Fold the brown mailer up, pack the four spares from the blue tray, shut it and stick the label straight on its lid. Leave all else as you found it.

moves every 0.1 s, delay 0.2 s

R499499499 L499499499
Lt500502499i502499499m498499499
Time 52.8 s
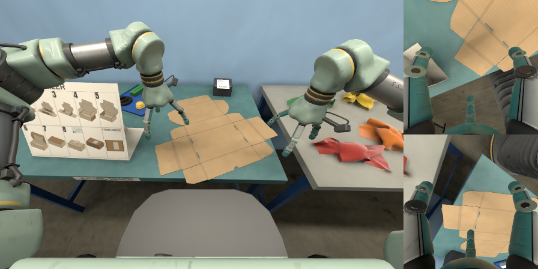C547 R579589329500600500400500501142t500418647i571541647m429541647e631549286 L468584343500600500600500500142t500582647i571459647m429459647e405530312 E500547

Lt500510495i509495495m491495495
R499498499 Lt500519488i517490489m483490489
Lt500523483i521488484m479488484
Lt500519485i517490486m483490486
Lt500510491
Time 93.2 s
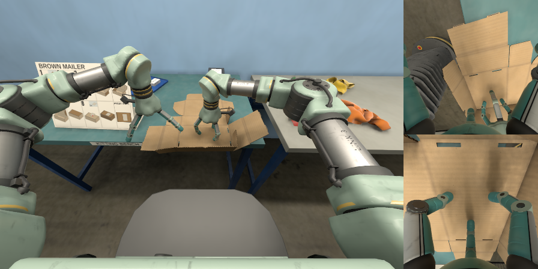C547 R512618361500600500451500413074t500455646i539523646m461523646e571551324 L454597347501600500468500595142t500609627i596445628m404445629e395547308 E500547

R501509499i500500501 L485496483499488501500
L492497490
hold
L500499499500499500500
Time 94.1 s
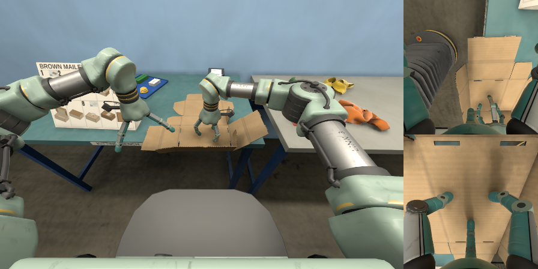C547 R512619362500600500451500413074t500455646i539522646m462522646e571551325 L447595341500600500452500588142t500609627i596445628m404445629e389548304 E500547

Lt500480516i482511515m519511515
Lt500476516i479512515m521512515
Lt500483510i484510511m516509510
Rm497501501
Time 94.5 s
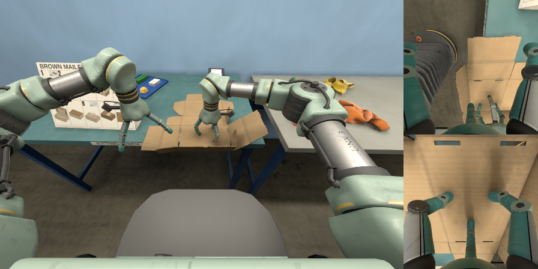C547 R512619362500600500451500413074t500455647i539522647m462522647e571551325 L447595341500600500452500588142t500591642i581453641m420454642e389548304 E500547

hold
hold
L495502478505499500500i499500500
Rt500500499m496501501 L489508458510497500500
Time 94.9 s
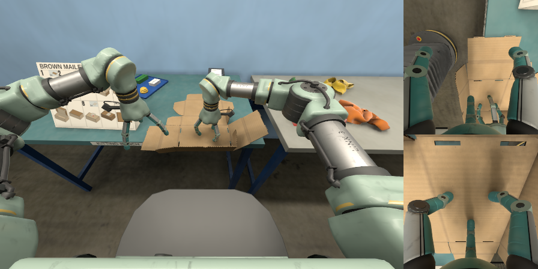C547 R512619362500600500451500413074t500455647i539522647m462522647e571551325 L447595341500600500452500588142t500582646i572459647m428459646e389548304 E500547

L487523449511497500500
L488537454510497500500
L493547470
L497549484503499500500
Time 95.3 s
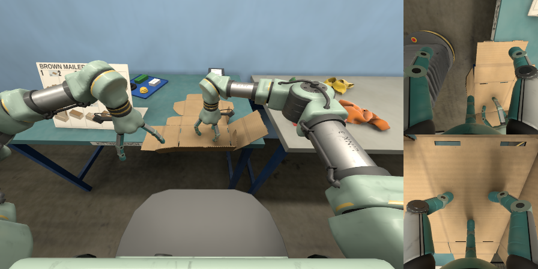C547 R512619362500600500451499413073t500455646i539522647m462522647e571551325 L444601329500599510450491586142t500582646i571459647m428459647e380553296 E500547

L500545493
Rm496501501 L499537499
L494520510501500500500
L488503522503500500500
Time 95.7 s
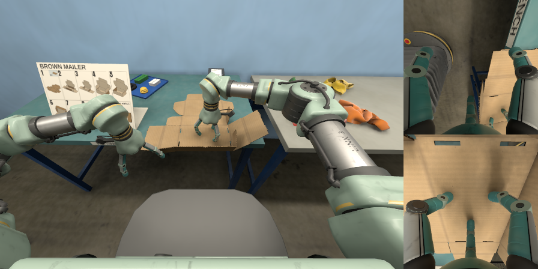C547 R512619362499600499451499413074t500455646i539522647m462522647e571551325 L443616325500599513449489585142t500582646i571459647m428459647e378562293 E500547

L488491533502500500500
Rm495501501 L493484539
L503482542498500500500
Rm495502501 L513481542495500500500
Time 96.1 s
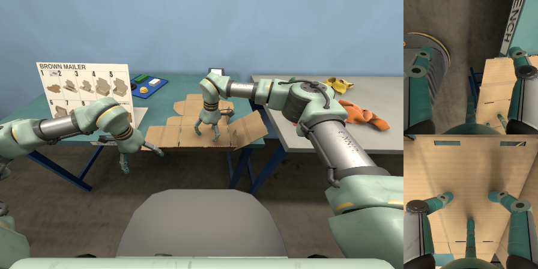C547 R512619362499600499451499413074t500455646i539522647m462522647e571551325 L439616334500599515449487585142t500582646i571459647m429458647e378561293 E500547

L523482538492500500500
L532484534490500500500m500501500
L539488525489500500500
L544492518488500500500m498501499
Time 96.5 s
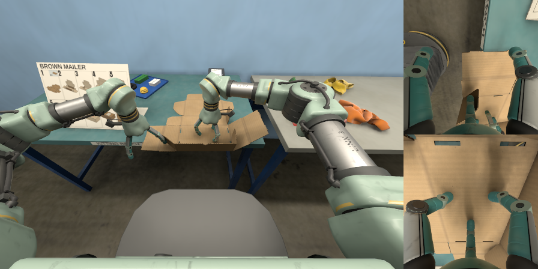C547 R512619362500600499451499413074t500455646i539522647m462522646e571551325 L444611345500600507449494586142t500582646i571459647m431459647e387558302 E500547

Ri499502502 L546496507488500500500
Rm494502501 L546500498488499500500m496500499
L542504490490499500500
Ri499501501 L537507483491500499500m496499498
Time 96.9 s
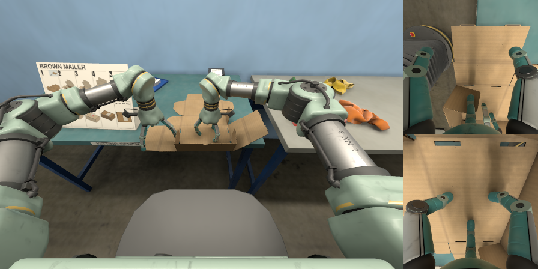C547 R512619362500600499451499413074t500455646i539523647m461523646e571551325 L458609349500600494449505586142t500582646i571459647m431460647e400556313 E500547

Ri500501501 L529509479493500499500
L523509477495500500500m498498498
L516508479497500500500
L510507482m499497500
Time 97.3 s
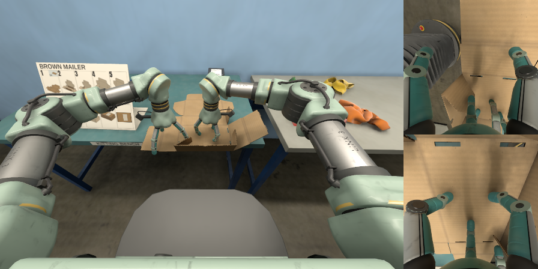C547 R512619362500600499451499413074t500455646i538523647m461523646e571551325 L468612343500599486449512585142t500582646i571459647m428461646e407558316 E500547

L505505488
Rm495501501 L504502494m501498500
Ri501501501 L509497503m502499500
L516490511
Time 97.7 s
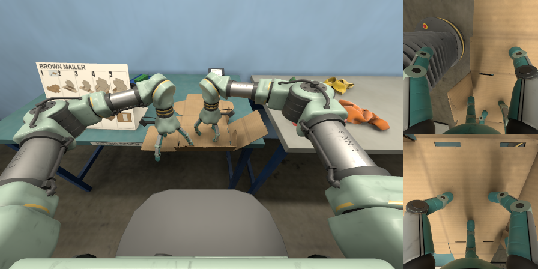C547 R512619362500600499451499413074t500455646i538523647m461523646e571551325 L470613339500599485449513585142t500582646i571459647m426458646e408560317 E500547

L520478515m501499500
L518465513m501500501
L513452501501500500500
L507447489
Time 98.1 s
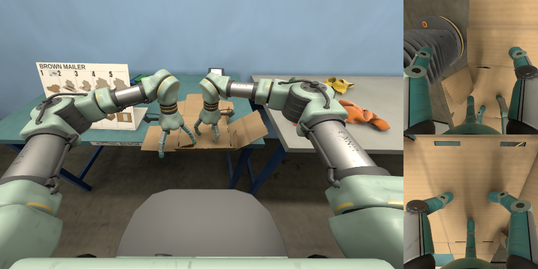C547 R512619362499600499451499413074t500455646i539523646m461523646e571551325 L475608342500599485449513585142t500582646i571459647m429458646e413557319 E500547

L503458487m500501500
L500475490
L500489495
hold
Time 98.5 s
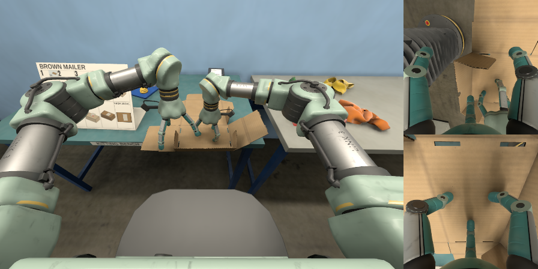C547 R512619362500600499451499413074t500455646i539522646m461522646e571551325 L477595340500599486449513585142t500582646i571459647m429459647e414548320 E500547

Ri501501502 L500498500
hold
L499499503500498500500t500495500i496502500m504502500
Ri502501502 L494501516501490500500t500487500i490506500m511506500
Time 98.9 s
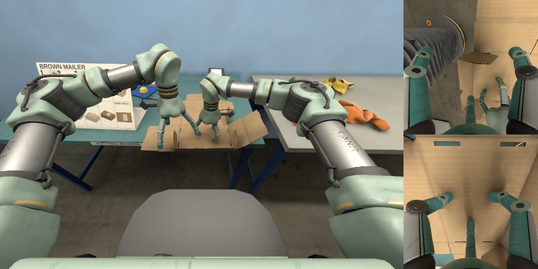C547 R512619362499600499451499413074t500455646i539523646m461522646e571551325 L477594339500599485449513585142t500582646i571459647m429459646e414547319 E500547

L487502531502479500500t500488500i490506500m510506500
Rm495502502 L482504544503471500500t500490500i491505500m510506500
L479504550504467500500t500494500i491505500m510506500
L478504552504466500500t500495500i491505500m510506500e502511501
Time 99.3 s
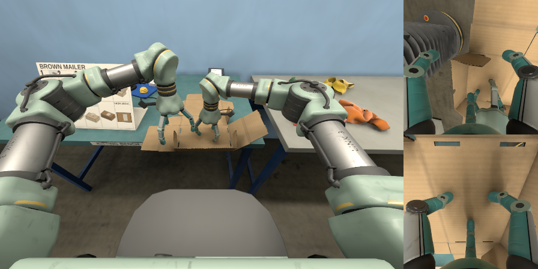C547 R512619362500600499451499413074t500455646i539522647m461522646e570551325 L474595347503599487435512575122t500569647i560465647m440465647e413548319 E500547

L477504552503465499500t500495500i491505500m510506500e504510502
Ri502501501m494502501 L478504552503465498500t500494500i491505500m510506500e507510503
L478504553503465498500t500493500i491505500m510506500
L478507552502465498500t500492500i491506500m510506500
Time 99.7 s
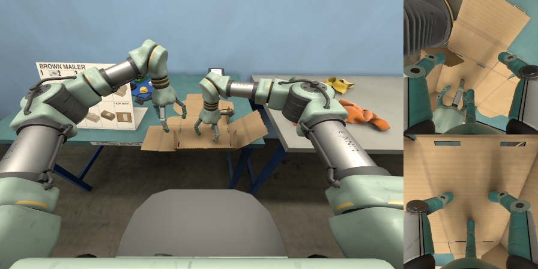C547 R512619362499600499451499413074t500455646i539523647m462522647e571551325 L467596363508599492412511547101t500562647i550471647m452472647e414551320 E500547

Rm493502501 L478512551502465497500t500491500i490506498m510506495
L481524545501469497500t500491500i490506494m510506491
L485536536501475498500t500492500i489506490m511506487
L490544523501484499500t500490498i489506488m509505490
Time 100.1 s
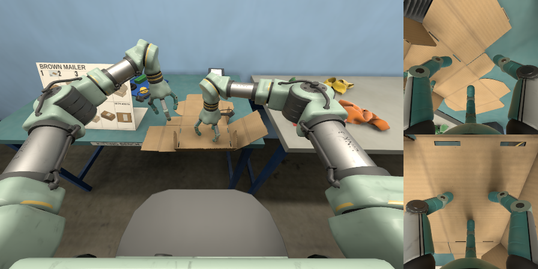C547 R512619362499600499451499413074t500455646i539523647m461523647e571551325 L461600380513599497402513512074t500552647i538479645m465480643e418553321 E500547

L495545512t500488492i496502494m504502494
L498541504t500488489i497502495m502501498
L500536501t500488489i498501498
L502530500t500489496i493504496m507504497
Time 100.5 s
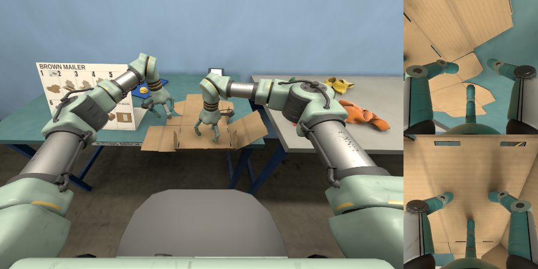C547 R512619362499600499451499413074t500455646i539523647m461523647e571551325 L458613386514599499401514498052t500537640i529484635m473485633e421561322 E500547

Rm493502501 L504524499t500502502i499501499m501500500
L505516499t500502499
L507508499t500501497i502499501
L510505499t500496498i493504497m506504497
